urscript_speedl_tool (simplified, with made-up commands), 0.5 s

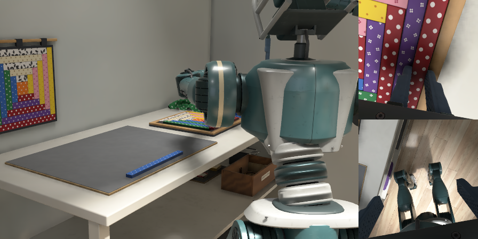R 362 108 1432, 0 100 0, 100 0 2, 110. L 194 387 1685, 0 100 -1, 85 0 -53, 21. Base. Camera 419, 0 22 97, 100 -1 0

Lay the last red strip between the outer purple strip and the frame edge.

right: speedl(in_tool([0.000, 0.000, 0.000, 0.00, 0.00, 0.00]), a=5)
right: rq_move(0)
left: speedl(in_tool([0.002, 0.000, 0.001, 0.00, 0.00, 0.01]), a=5)
left: rq_move(172)
set_base([0.000, 0.000, 0.000])
